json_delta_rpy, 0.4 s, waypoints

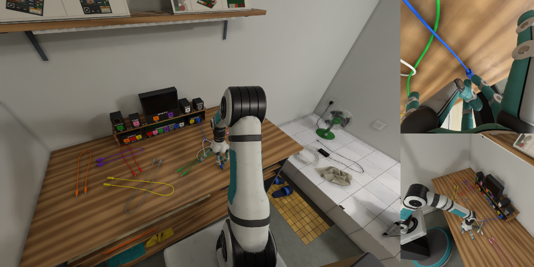R 490 -186 32, -25 1 -97, -97 6 25, 25, tips 0 28 100, 112 -36 130, 10 13 147, -9 13 147, -111 -36 129. Base. Camera 19 152 783, 67 -30 -68, -41 -91 0

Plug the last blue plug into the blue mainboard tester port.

{"arm": {"position": {"x": -5.9, "y": -11.0, "z": 1.1}, "rotation": {"roll": -0.1, "pitch": -5.2, "yaw": -7.7}, "thumb": {"thumb_x": 0.0, "thumb_y": 0.1, "thumb_z": -0.1}, "index": {"index_x": 0.3, "index_y": 0.0, "index_z": -0.3}, "middle": {"middle_x": 0.0, "middle_y": -0.2, "middle_z": 0.0}, "ring": {"ring_x": -0.4, "ring_y": -0.8, "ring_z": -0.2}, "little": {"little_x": -0.3, "little_y": -0.3, "little_z": 0.3}}, "base": {"forward": -0.1, "left": 0.0, "turn_left": 0.0}}
